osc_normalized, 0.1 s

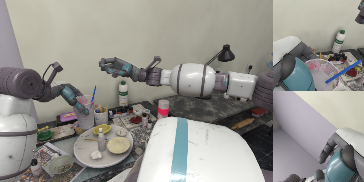R 480 512 394, -93 35 4, 35 90 27, 7, tips 24 38 133, 26 78 136, 9 54 93. L 416 581 253, 43 -48 -77, -75 -67 0, 72, tips 21 -8 153, 30 -101 155, 6 -100 155. Camera -33 212 551, 88 28 -39, 31 -95 2

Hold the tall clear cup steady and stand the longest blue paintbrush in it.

[0.028, -0.012, 0.022, 0.000, 0.000, 0.000, 0.88, 0.000, 0.000, 0.000, 0.000, 0.000, 0.000, 0.000, 0.000, 0.000, 0.000, 0.000, 0.000, 0.000, 0.000, 0.000, 0.04, 0.000, 0.000, 0.000, 0.000, 0.000, 0.000, 0.000, 0.000, 0.000]
